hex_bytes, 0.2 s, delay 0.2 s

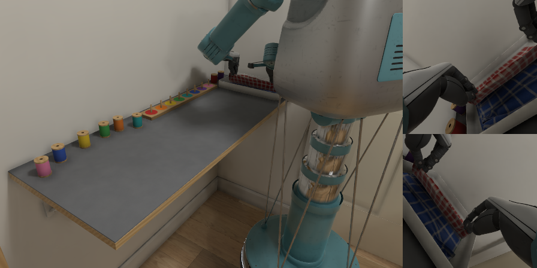R 325 395 1264, 20 94 29, 28 -33 90, 0, tips 14 48 123, 21 54 125, 4 43 123. L 168 394 1370, 19 94 29, -49 34 -80, 0, tips 12 -41 122, 21 -45 124, 3 -48 125. Base. Camera 461, 1 47 88, 100 -3 0

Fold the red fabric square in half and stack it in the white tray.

8087C2803800800800FFF80080080080080080080080080080C83D7FE800800800FFF800800800800800800800800800800800800
